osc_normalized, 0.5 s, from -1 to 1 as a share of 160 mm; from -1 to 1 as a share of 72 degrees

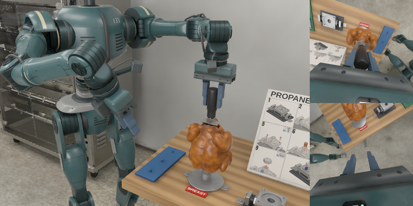R 608 -180 1130, -2 47 -88, 100 4 0, 34. L 604 112 1125, 0 1 -100, -92 -40 -1, 32. Base. Camera 1189 -523 1468, -75 54 -38, 58 81 1

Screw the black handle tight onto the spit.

[0.000, 0.000, 0.000, 0.000, 0.000, 0.000, 0.38, -0.003, 0.000, -0.002, -0.003, 0.008, -0.802, 1.00, 0.000, 0.000, 0.000]
